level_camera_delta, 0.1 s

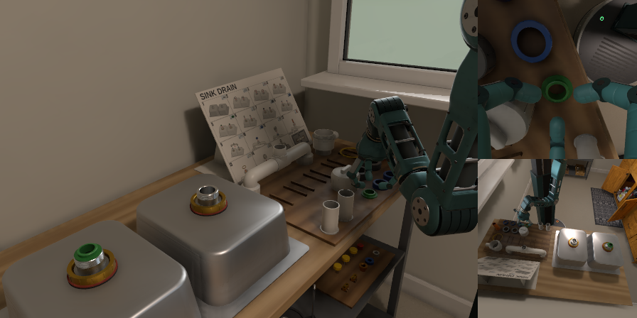R 336 511 884, 0 100 0, -14 0 -99, 41, tips 0 -29 136, 25 14 136, -25 14 137. Base. Camera 553, -2 43 90, 100 4 0

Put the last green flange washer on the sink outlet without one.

R499518500500500500501t500500500i500500500m500500500 B500500500
